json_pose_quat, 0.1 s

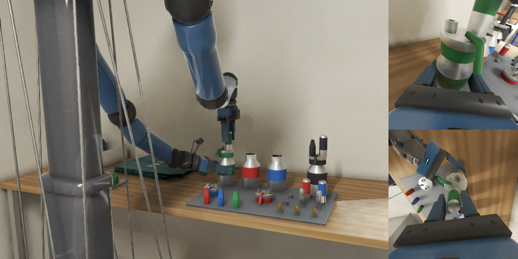R 639 -45 1045, 0 0 -100, 100 0 0, 38. L 649 -29 916, 65 -71 -26, -74 -68 1, 71. Base. Camera -775 -730 1338, 85 51 -16, 51 -86 -3
{"right": {"position": [0.639, -0.045, 1.045], "rotation": [0.002, -0.709, -0.705, -0.001], "gripper": 0.038}, "left": {"position": [0.649, -0.029, 0.916], "rotation": [0.247, 0.727, -0.317, 0.556], "gripper": 0.071}, "base": [0.000, 0.000, 0.000]}

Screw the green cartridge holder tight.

{"right": {"rotation": [0.002, -0.531, -0.847, 0.000]}, "left": {"position": [0.649, -0.029, 0.917], "rotation": [0.248, 0.727, -0.317, 0.556], "gripper": 0.060}}
